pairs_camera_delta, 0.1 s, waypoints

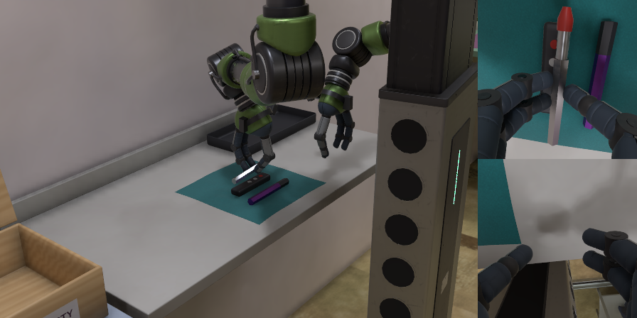R 222 -29 1492, 4 92 40, 66 -32 68, 46, tips 0 -32 146, 12 31 146, -12 31 146. L 33 14 1429, 1 86 50, 76 32 -57, 9, tips 0 14 145, 12 -12 146, -12 -12 147. Base. Camera 642, -3 -92 -40

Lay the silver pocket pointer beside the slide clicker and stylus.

R: position x=-1 y=+0 z=+0 rotation rx=-0.1 ry=+0.1 rz=-0.3 grip=+1 thumb thumb_x=+0 thumb_y=+0 thumb_z=+0 index index_x=+0 index_y=+0 index_z=+0 middle middle_x=+0 middle_y=+0 middle_z=+0 | L: position x=-1 y=+19 z=+11 rotation rx=-5.6 ry=+0.8 rz=-1.4 grip=-9 thumb thumb_x=+0 thumb_y=-8 thumb_z=-3 index index_x=+0 index_y=+6 index_z=-2 middle middle_x=+0 middle_y=+7 middle_z=-3 | base forward=+0 left=+0 turn_left=+0.0
